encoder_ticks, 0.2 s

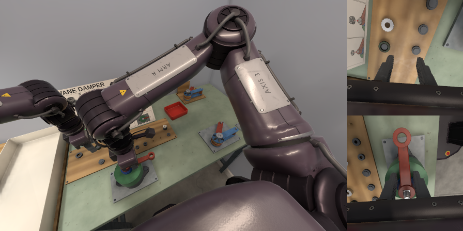R joints 120 9 -106 114 -68 23 105, 351 26 134, -1 0 -100, -100 0 1, 29. L joints 120 31 -127 96 -67 23 -109, 519 179 105, 0 0 -100, -99 -17 0, 43. Torso joints 728. Base. Camera 129 -34 572, 62 -30 -73, -44 -90 0
3412,2152,845,3347,1275,2305,3248,29,3408,2398,602,3137,1291,2306,811,43,728,0,0,2048

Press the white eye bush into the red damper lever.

3439,2165,869,3344,1254,2343,3236,29,3408,2398,602,3137,1291,2305,811,43,728,0,0,2048
